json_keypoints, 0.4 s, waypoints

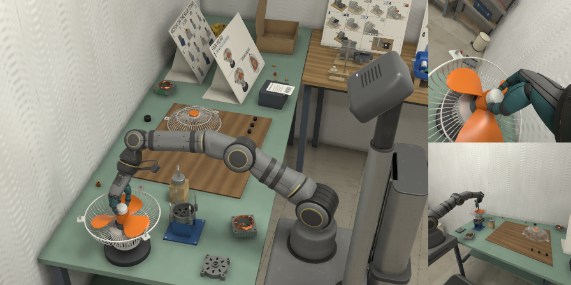R 636 70 184, 0 0 -100, 40 92 0, 17, tips 13 19 105, 12 60 105, 5 36 61. Base. Camera 58 1155 1297, 21 -78 -59, -97 -25 -1
{"arm": {"points": [635.9, 70.4, 304.4, 629.0, 53.4, 184.3, 643.8, 87.3, 184.4], "thumb": [13.3, 18.5, 104.5], "index": [12.1, 59.8, 105.3], "middle": [5.2, 36.4, 61.4]}, "base": [0.0, 0.0, 0.000]}

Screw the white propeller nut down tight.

{"arm": {"points": [636.7, 70.2, 303.8, 627.4, 65.7, 183.9, 645.6, 74.1, 183.8], "thumb": [15.5, 45.2, 95.4], "index": [17.1, 32.5, 95.0], "middle": [5.3, 36.4, 57.0]}, "base": [0.0, 0.2, 0.000]}
